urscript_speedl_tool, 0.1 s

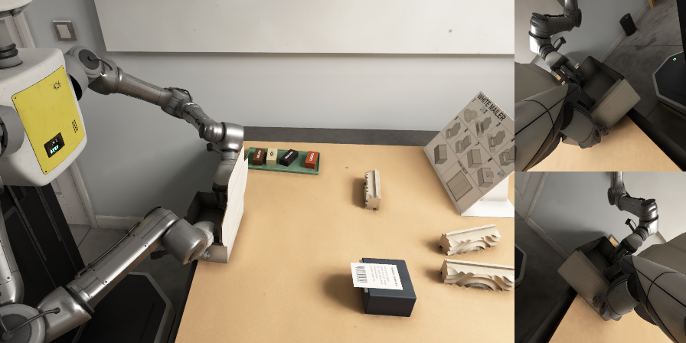R -155 769 723, 16 97 17, 1 -17 99, 3, tips 18 44 131, 25 64 134, 8 63 133, -11 61 130. L -118 779 950, 12 99 -6, 28 2 96, 3, tips 17 -42 132, 22 -62 134, 6 -61 135, -11 -59 131. Base. Camera 805, -1 56 83, 100 2 0

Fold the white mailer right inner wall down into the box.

speedl(in_tool([0.005, -0.008, 0.015, 0.18, 0.01, -0.08]), a=5) # right
rq_move(255) # right
set_thumb([0.000, 0.000, 0.000]) # right
set_index([0.000, 0.000, 0.000]) # right
set_middle([0.000, 0.000, 0.000]) # right
set_ring([0.000, 0.000, 0.000]) # right
speedl(in_tool([0.000, 0.000, 0.000, 0.00, 0.00, 0.00]), a=5) # left
rq_move(254) # left
set_thumb([0.000, 0.000, 0.000]) # left
set_index([0.000, 0.000, 0.000]) # left
set_middle([0.000, 0.000, 0.000]) # left
set_ring([0.000, 0.000, 0.000]) # left
set_base([0.000, 0.000, 0.00])
